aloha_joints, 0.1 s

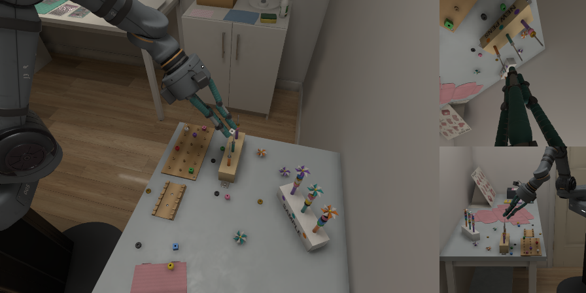R joints 5 -39 20 117 -73 50 -91, 639 61 176, 54 -34 -77, 41 90 -11, 16. Torso joints 693. Base. Camera 536 -385 647, 12 63 -77, 99 -17 1
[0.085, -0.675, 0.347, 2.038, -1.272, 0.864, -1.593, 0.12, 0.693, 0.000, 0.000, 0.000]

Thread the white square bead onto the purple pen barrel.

[0.056, -0.691, 0.382, 2.036, -1.387, 0.841, -1.726, 0.08, 0.693, 0.000, 0.000, 0.000]
